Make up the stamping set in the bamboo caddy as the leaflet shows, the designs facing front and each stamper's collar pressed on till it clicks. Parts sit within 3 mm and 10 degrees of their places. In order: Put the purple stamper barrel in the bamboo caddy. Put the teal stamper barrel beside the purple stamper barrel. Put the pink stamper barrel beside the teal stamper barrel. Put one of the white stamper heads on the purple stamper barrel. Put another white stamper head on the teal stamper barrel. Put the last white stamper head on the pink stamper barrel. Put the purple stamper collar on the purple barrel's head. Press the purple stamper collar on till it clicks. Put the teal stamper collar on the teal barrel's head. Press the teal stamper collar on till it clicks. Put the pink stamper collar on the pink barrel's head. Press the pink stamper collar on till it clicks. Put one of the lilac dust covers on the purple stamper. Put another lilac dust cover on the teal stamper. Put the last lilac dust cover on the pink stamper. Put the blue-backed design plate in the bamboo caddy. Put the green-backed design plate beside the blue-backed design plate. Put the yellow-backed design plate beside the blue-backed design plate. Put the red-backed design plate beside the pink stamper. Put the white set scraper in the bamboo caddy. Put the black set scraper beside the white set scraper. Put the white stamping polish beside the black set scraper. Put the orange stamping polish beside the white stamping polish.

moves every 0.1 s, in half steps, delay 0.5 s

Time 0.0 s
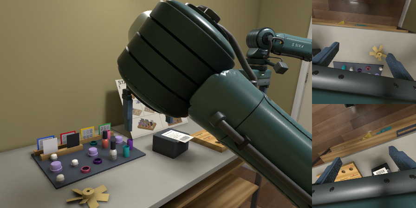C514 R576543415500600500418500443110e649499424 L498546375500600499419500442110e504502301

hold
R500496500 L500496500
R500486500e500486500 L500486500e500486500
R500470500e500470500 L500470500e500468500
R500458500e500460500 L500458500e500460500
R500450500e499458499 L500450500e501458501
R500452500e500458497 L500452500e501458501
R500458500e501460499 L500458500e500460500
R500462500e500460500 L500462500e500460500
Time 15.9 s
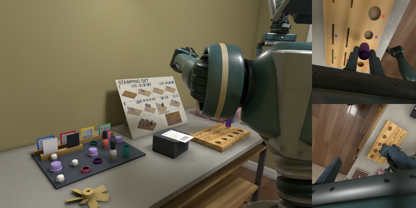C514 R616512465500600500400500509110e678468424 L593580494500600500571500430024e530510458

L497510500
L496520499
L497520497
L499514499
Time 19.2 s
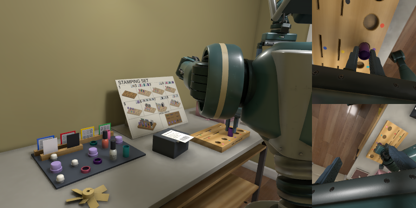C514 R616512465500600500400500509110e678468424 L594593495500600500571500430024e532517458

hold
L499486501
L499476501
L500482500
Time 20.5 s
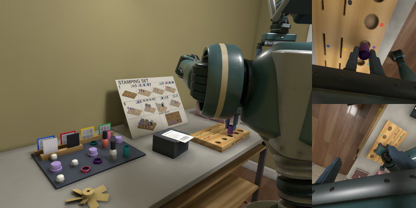C514 R616512465500600500400500509110e678468424 L594588495500600500571500430024e531514458

L500512500
L501512499
L500512500
L500510500
L499514501
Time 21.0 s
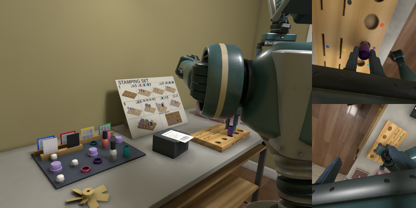C514 R616512465500600500400500509110e678468424 L594590495500600500571500430024e531515458

L499518501
L499514501
L499510501
L499508501
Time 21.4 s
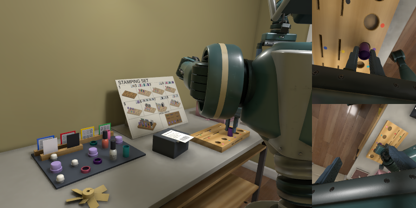C514 R616512465500600500400500509110e678468424 L594592495500600500571500430024e532516459

hold
hold
L500500500
hold
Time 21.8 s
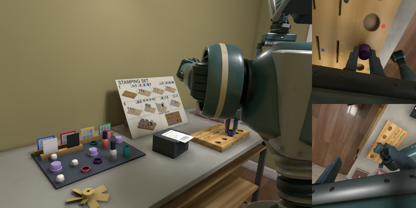C514 R616512465500600500400500509110e678468424 L595594495500600500571500430024e532517459

hold
hold
L500500500500500500511
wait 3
L500494500
L497474500
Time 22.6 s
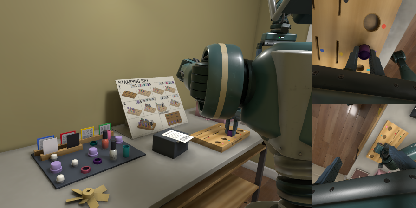C514 R616512465500600500400500509110e678468424 L595595495500600500571500430025e533518459

L491456497
L478454491
L460462482500500500506
L432472470
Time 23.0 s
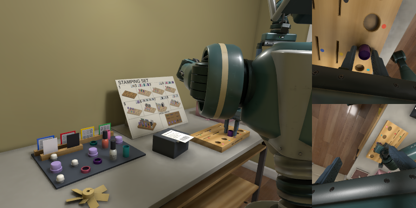C514 R616512465500600500400500509110e678468424 L594594495500600500571500430035e532517459

L408480461500500500500
L394482453
L386480449
L384480449
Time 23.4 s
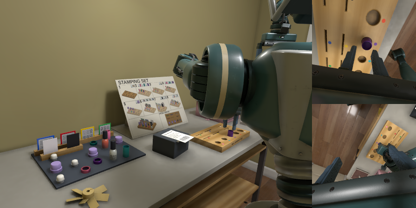C514 R616512465500600500400500509110e678468424 L590585493500600500571500430040e525511458

L384480449e392484434
L382482448e398486424
L382486445
L379494445
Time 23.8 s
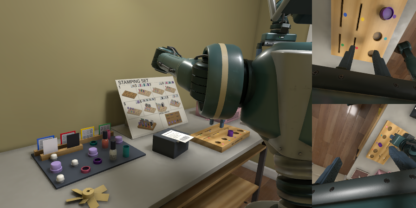C514 R616512465500600500400500509110e678468424 L567581483500600501571500430041e501507451

L381500446
L379500448
L381502446
L381506446500500503500
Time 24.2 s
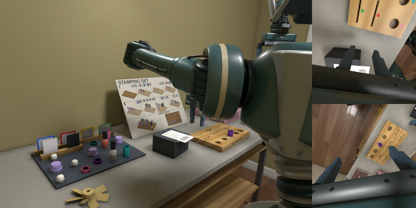C514 R616512465500600500400500509110e678468424 L542576471500600500571500430041e478505434

L382514448
L384524449
L386534449
L392536451e504538399
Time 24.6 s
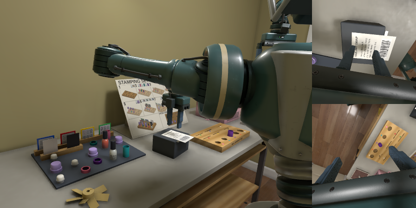C514 R616512465500600500400500509110e678468424 L519576461501600500571500430041e464509415

L402534455
L428528469
L454522479
L478510491499500501500
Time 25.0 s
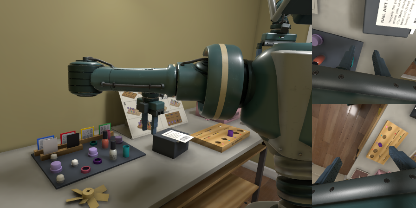C514 R616512465500600500400500509110e678468424 L491581448500600501571500430041e456520380

hold
L500500500
hold
L501504501
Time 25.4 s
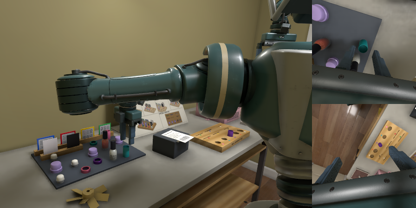C514 R616512465500600500400500509110e678468424 L475587440500600501571500430041e458525366

L509516505
L512526505
L507532504
L501532501
L500520500
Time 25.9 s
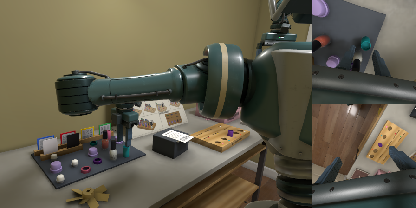C514 R616512465500600500400500509110e678468424 L474588440500600500571500430041e458525366

L500508500500500500480
hold
L500500500
hold
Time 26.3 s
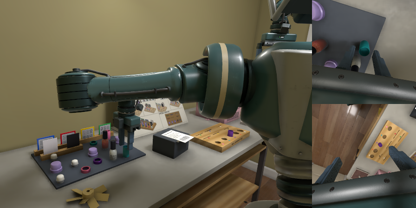C514 R616512465500600500400500509110e678468424 L475594440500600500571500430041e457524369

hold
hold
L501492501500500500496
L506472503e501508496
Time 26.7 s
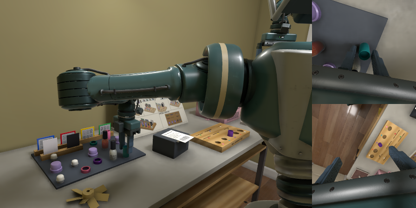C514 R616512465500600500400500509110e678468424 L475596440500600500571500430031e457523369

L519454506
L544446517
L567444527
L589438537
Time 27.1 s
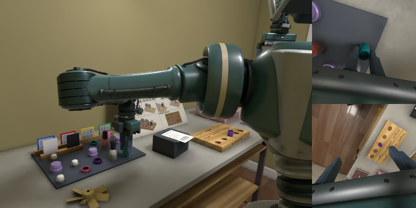C514 R616512465500600500400500509110e678468424 L475595440500600500571500430024e457523369

L603436542
L606440542501500499500
L602450540
L608470543
